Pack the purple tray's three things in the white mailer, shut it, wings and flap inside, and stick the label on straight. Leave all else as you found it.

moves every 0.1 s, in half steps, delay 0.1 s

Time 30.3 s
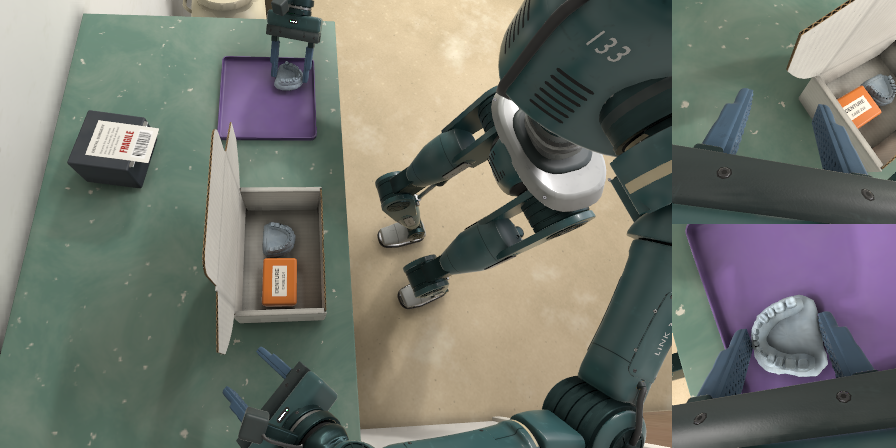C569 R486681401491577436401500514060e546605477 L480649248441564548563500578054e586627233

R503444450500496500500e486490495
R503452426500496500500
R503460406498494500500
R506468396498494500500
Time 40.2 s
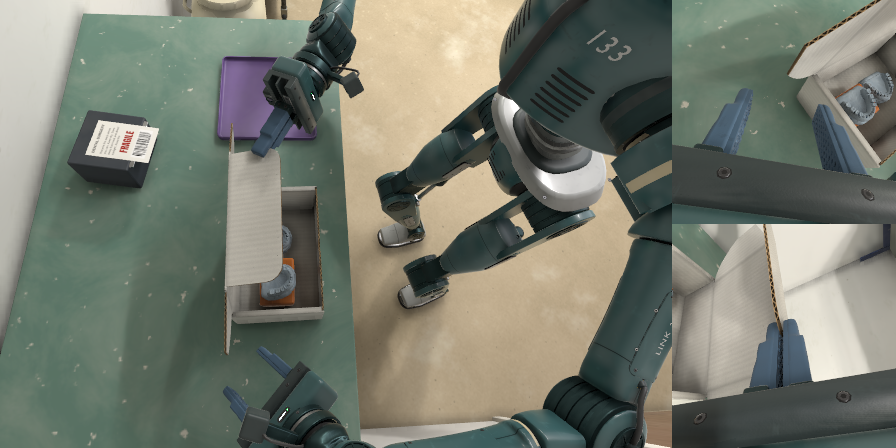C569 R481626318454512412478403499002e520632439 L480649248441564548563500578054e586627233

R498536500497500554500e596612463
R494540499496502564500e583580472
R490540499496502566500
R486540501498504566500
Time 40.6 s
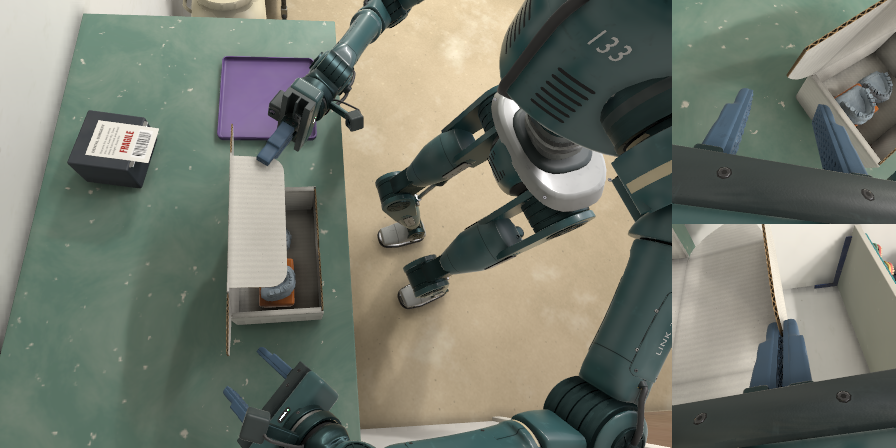C569 R482632318455486412523403503002e539655433 L480649248441564548563500578054e586627233

R484540500498504564500
R484536502499504554500
R484530502500502538500
R490518503502502502500e487490505
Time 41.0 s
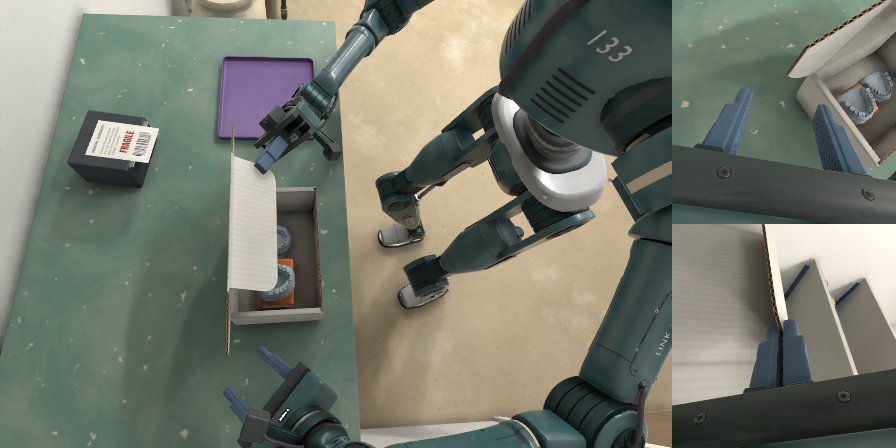C569 R479637317466463413565425506002e539657430 L480649248441564548563500578054e586627233

R500502504506504454500e506496523
R506490503509504425500
R510482499508500416500
R506478499508500416500e556550441
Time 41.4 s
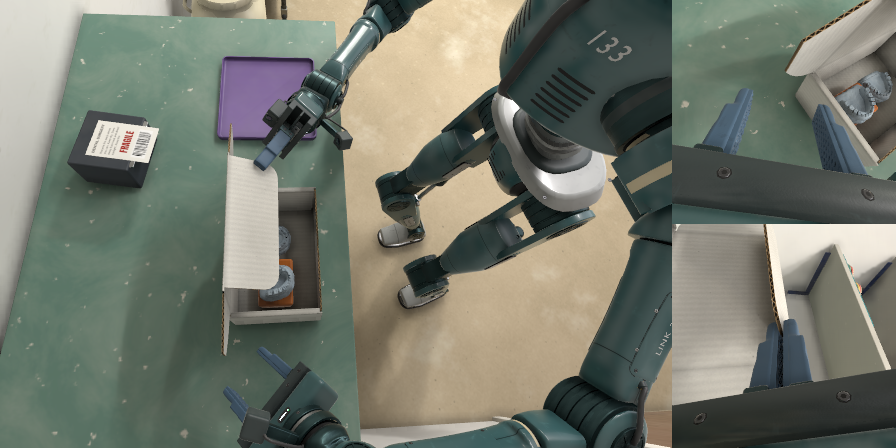C569 R480633317455480413537407502002e540657431 L481649248441564548563500578054e586627233

R500474500506500414500
R498472502506500418500
R496478502504500434500e473492449
R496486500502500456518e468484475
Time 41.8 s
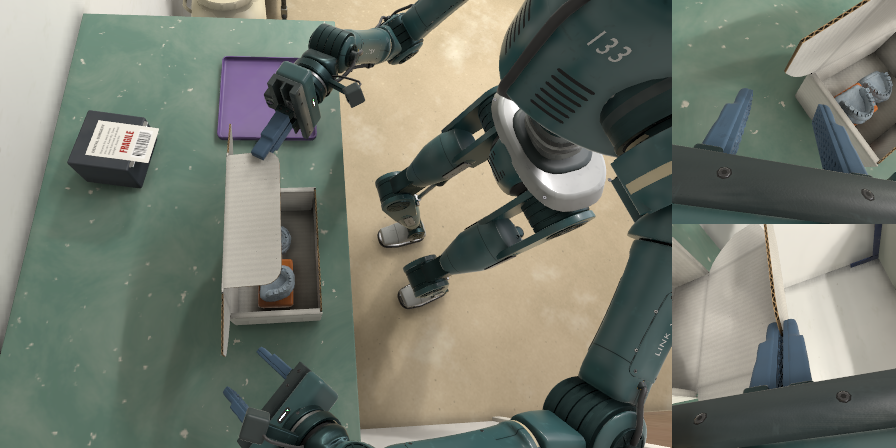C569 R481627318454513412477403498002e546664417 L480649248441564548563500578054e586627233

R498494500502500480500
hold
hold
hold
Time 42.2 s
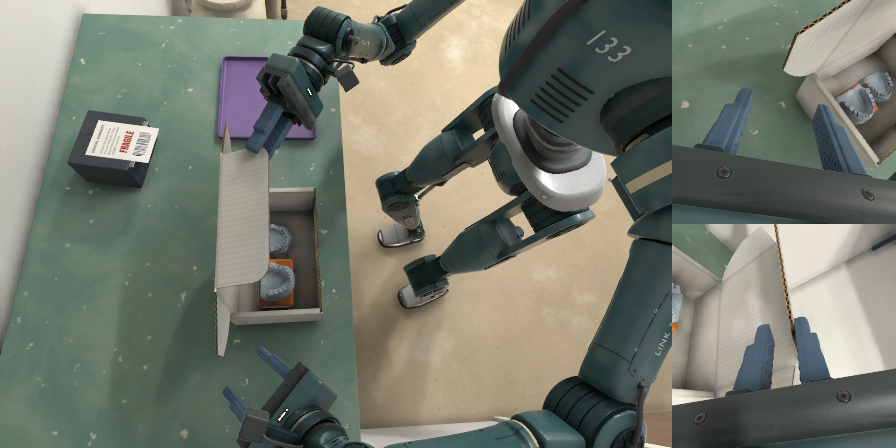C569 R481625318456520413464407497020e541661413 L480649248441564548563500578054e586627233

hold
R505498511
R510496523500502498534
R512498541497508490500
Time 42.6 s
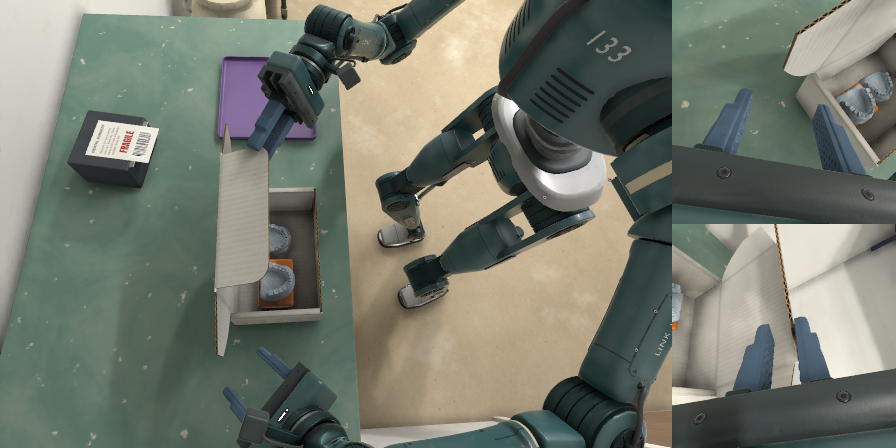C569 R481625319456520413464407497020e542661414 L480649248441564548563500578054e586627233

R513504557494514477500
R503516569490526461500
R493528572487536447500
R488536565486542438500e545522470
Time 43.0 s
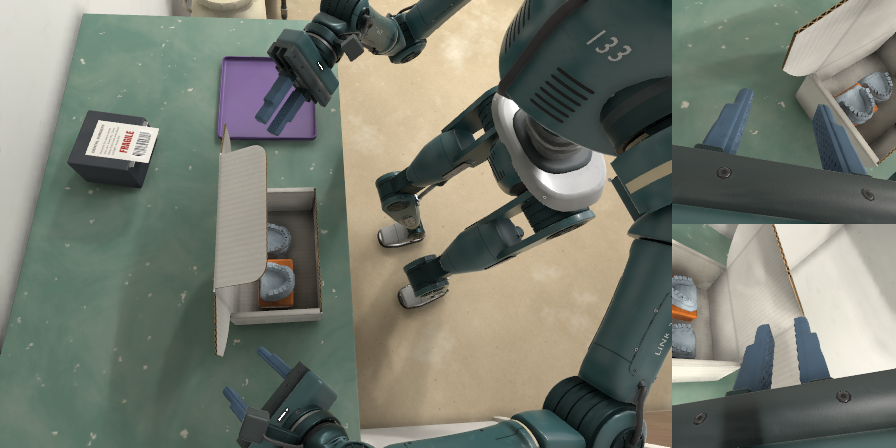C569 R483627332448526419444417509020e548664418 L480649248441564548563500578054e586627233

R484542559484544434500e536518455
R483546549482546432500e527512448
R484550539484546432500e516506443
R486554525484546434500e506502438
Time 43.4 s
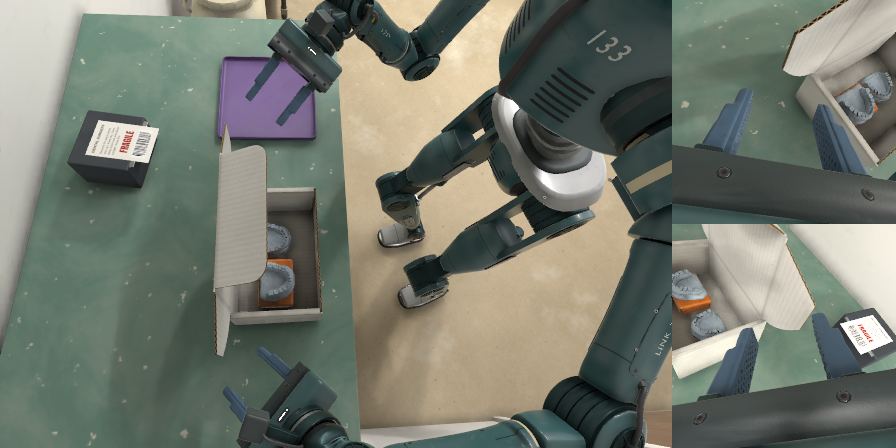C569 R480637345441544433420456541053e556668410 L480649248441564548563500578054e586627233

R487554511486544436500e489496467
R490544503489534449500e474492503
R494532503491524465500e474492520
R498516502496514482500e485496515
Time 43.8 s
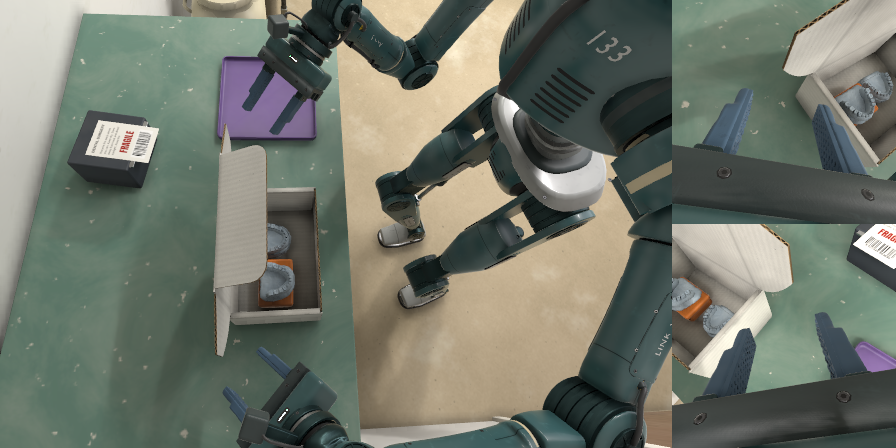C569 R478647347446562444425495566054e554667403 L480649248441564548563500578054e586627233

R500504500
hold
hold
R493500493e492496503 L495500506
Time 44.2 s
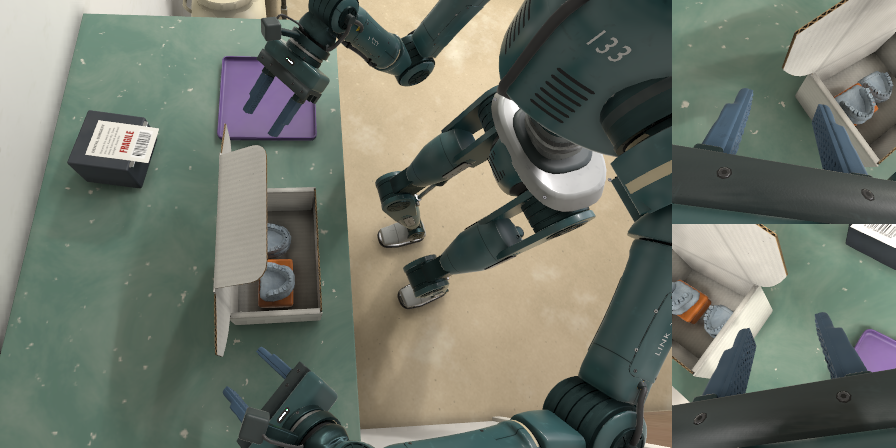C569 R478648347447564445428500569054e552667405 L480649248441564548563500578054e586627233

R485500485e479492508 L489502511
R475502469e463486512 L480504520
R466502459e450478515 L473504530
R464502458e451474511 L471502531
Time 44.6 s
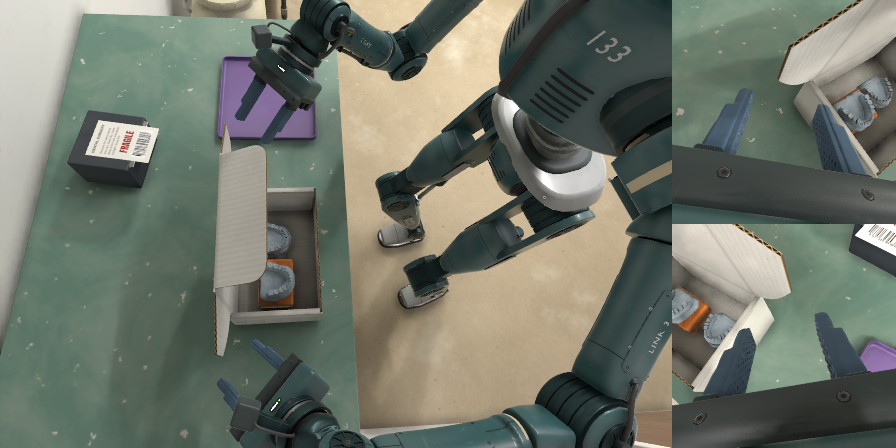C569 R473649342447565445428499569054e548665407 L477650251441564548563500578054e584627234

R468500461e458476502 L473502532
R473500463e469482493 L477502530
R481500468498500500500e475484494 L479500528500498500500
R487500473498502500500e480486494 L482498524500496500500
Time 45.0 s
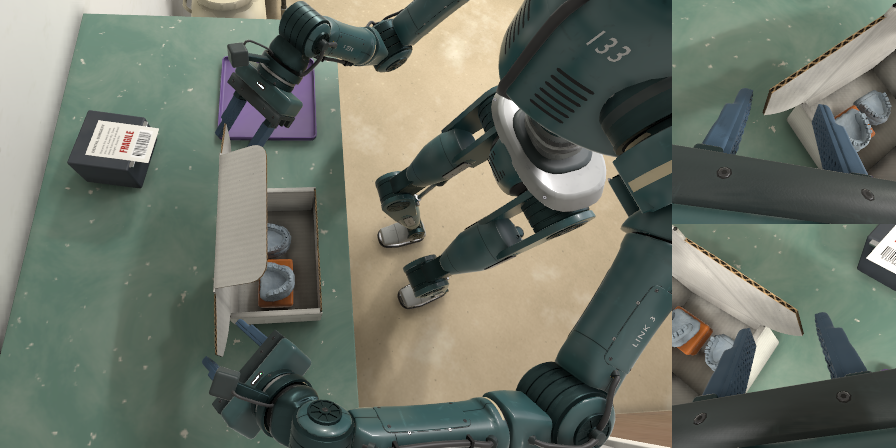C569 R467649334447565445428500569054e538660407 L472650258441564548563500578054e579628237

R490500477500508500493e485488492 L486500523500492500493
R500500484500518500500e488490499 L496502516500482500500
R511500489500526500490e474480524 L509504507500472500488
R523500492500530500500e440450559 L520506506500468500500
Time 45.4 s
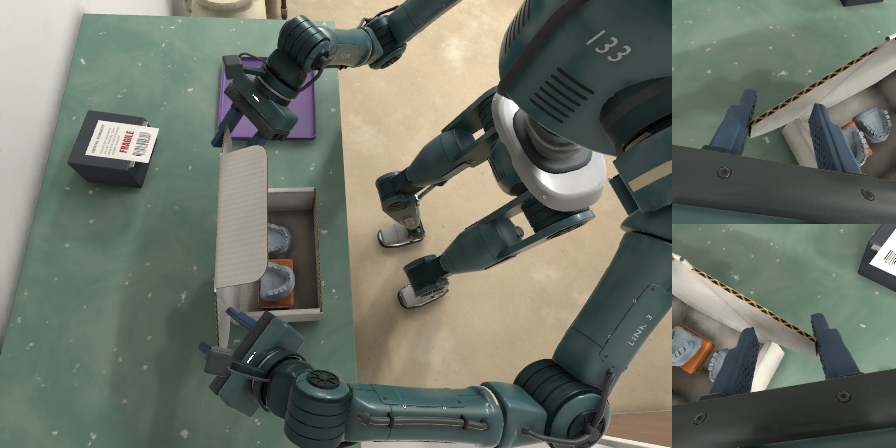C569 R465649330442565451435500576044e535657407 L470650262436564542554500584044e578629238

R529504493498530500490e419422567 L523506510500468500490
R529508493498524498500e434426542 L526504519500478500490
R529508487500514498500e454444514 L525502529500488500500e518548522
R532504477500506498500e470462495 L525504531500494500500e512574545
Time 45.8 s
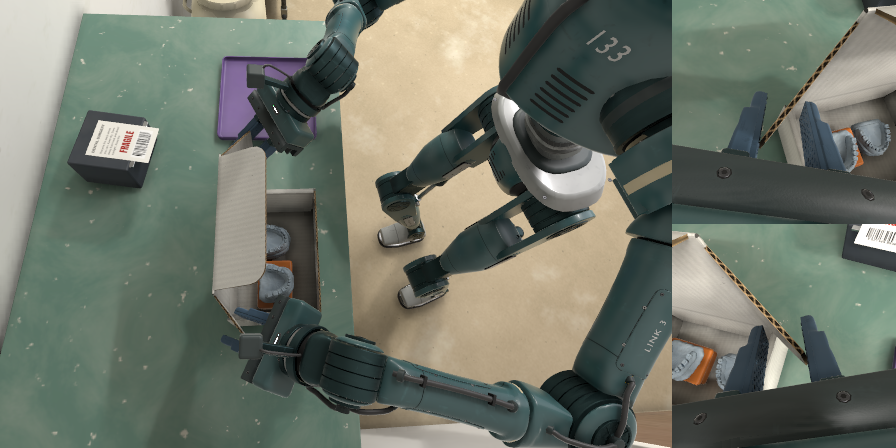C569 R471649328433564464452500588030e521644418 L475651264429564528537501593030e586630234

R535504467498498498500e482480482 L529506535500500498500e512558537
R536502461500490500518e492490481 L528504539500508498518e510530519
R532500461500480500500 L524502541500518500500
R525498466500474498521 L518500538502526500524
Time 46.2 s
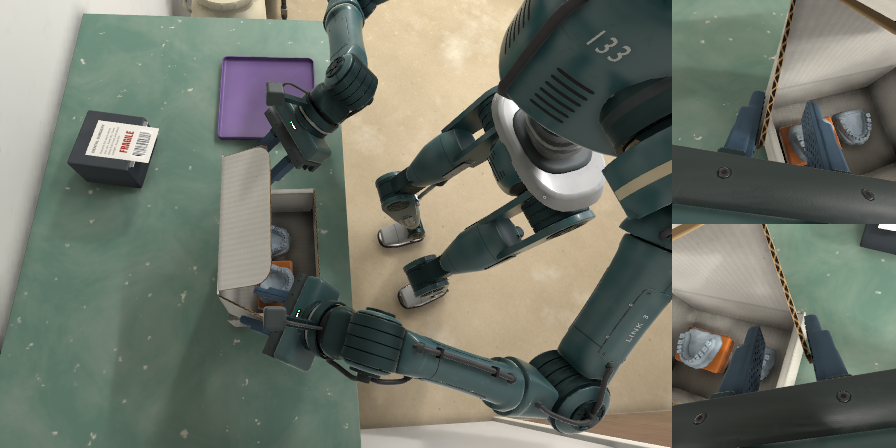C569 R478650321434564461449499586041e517639415 L481651272430564530539500592039e589642241

R521500474498468498500 L515500532502532500500
R514500477498466500506 L509500527500536500507
R510500481498466500500 L506500525500536500500
R506500484500472500500 L504500520502528500500
